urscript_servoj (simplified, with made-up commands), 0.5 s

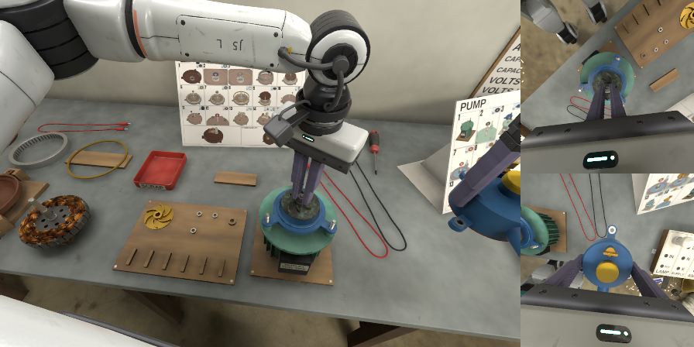R joints 100 56 -84 102 -81 103 -141, 451 -286 261, 0 0 -100, 15 -99 0, 108. L joints 104 15 -98 95 -77 84 -124, 428 13 204, 0 0 -100, 38 93 0, 12. Torso joints 373. Base. Head 15 48. Camera 147 20 560, 65 18 -74, 26 -97 0
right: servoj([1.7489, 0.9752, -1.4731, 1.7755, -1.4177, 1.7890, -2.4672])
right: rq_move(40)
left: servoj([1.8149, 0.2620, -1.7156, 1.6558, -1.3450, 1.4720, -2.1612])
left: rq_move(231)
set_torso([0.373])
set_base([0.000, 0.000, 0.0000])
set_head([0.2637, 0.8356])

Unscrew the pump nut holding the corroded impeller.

right: servoj([1.7549, 0.9738, -1.4692, 1.7748, -1.4130, 1.7965, -2.4651])
right: rq_move(61)
left: servoj([1.8623, 0.2549, -1.7738, 1.6599, -1.3003, 1.4216, -1.4169])
left: rq_move(255)
set_base([0.000, 0.000, -0.0003])
set_head([0.2662, 0.8347])
